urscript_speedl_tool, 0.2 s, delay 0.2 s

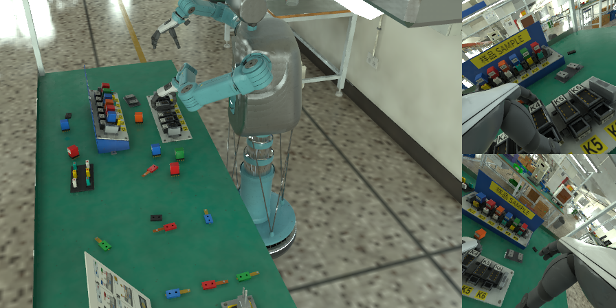R -284 917 2123, 0 100 0, -100 0 -5, 96, tips 15 -11 123, 21 104 124, 4 105 125. L -287 1147 1967, -7 97 24, 95 0 31, 82, tips 16 0 124, 21 -96 126, 4 -97 125. Base. Camera 1993, 2 59 81, 100 -3 0

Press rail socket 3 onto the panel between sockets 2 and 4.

speedl(in_tool([0.000, 0.000, 0.000, 0.00, 0.00, 0.00]), a=5) # right
rq_move(0) # right
set_thumb([0.000, 0.000, 0.000]) # right
set_index([0.000, 0.000, 0.000]) # right
set_middle([0.000, 0.000, 0.000]) # right
speedl(in_tool([0.000, 0.000, 0.000, 0.00, 0.00, 0.00]), a=5) # left
rq_move(78) # left
set_thumb([0.000, 0.000, 0.000]) # left
set_index([0.000, 0.000, 0.000]) # left
set_middle([0.000, 0.000, 0.000]) # left
set_base([0.000, 0.000, 0.00])
